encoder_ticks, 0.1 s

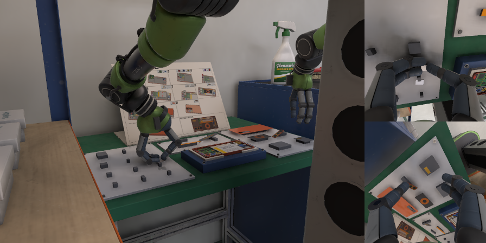R joints 13 -32 109 -17 -40 -153, 297 -291 86, 0 0 -100, -86 50 0, 66, tips 0 -42 145, 12 41 147, -12 41 147. L joints 10 -8 74 44 -87 61, 351 174 1, -2 -12 -99, -15 -98 12, 3, tips 0 10 130, 12 -7 130, -12 -12 131. Torso joints 824. Base. Camera -282 428 271, 87 -44 -23, -46 -89 -2
2194,1684,3290,1852,1596,306,66,0,-42,145,12,41,147,-12,41,147,2160,1963,2895,2549,1061,2741,3,0,10,130,12,-7,130,-12,-12,131,824,0,0,2048

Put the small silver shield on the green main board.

2194,1684,3290,1852,1596,306,66,0,-42,145,12,42,147,-12,41,147,2160,1951,2931,2549,1043,2757,0,0,8,128,12,-7,130,-12,-11,130,824,0,0,2048
